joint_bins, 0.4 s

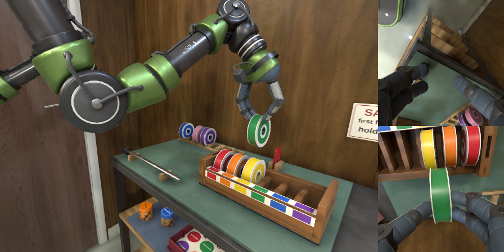R joints 33 16 110 -36 -100 -115, 476 -545 1070, 21 -7 -98, 31 95 0, 19, tips 0 -17 145, 12 19 146, -12 18 146. L joints -26 -1 124 -17 -79 -140, 486 31 1043, 14 -24 -96, 97 21 9, 30, tips 0 24 146, 12 -23 147, -12 -23 147. Torso joints 727. Base. Camera -22 -604 1155, 86 45 -24, 46 -89 1

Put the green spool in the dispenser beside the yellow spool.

154 119 135 141 139 111 7 128 128 128 128 128 128 128 128 128 128 128 128 128 128 128 61 128 128 128 128 128 128 128 128 128 128 128 128 128
